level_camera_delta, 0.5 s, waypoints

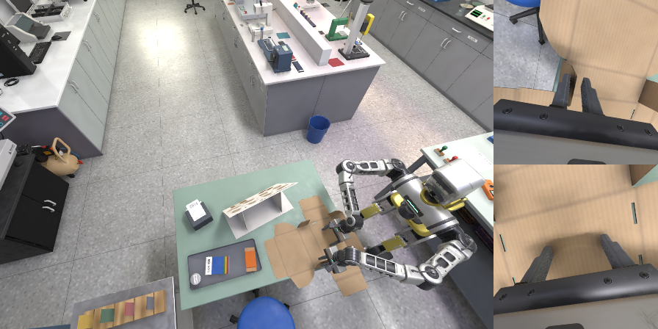R 449 1224 320, -37 92 -11, -29 0 96, 80. L 374 1170 181, -33 94 5, -28 -15 95, 20. Base. Camera 1241, -1 83 55, 100 1 0

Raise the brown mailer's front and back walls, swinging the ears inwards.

R501513501501499498501 L497501479481499500496
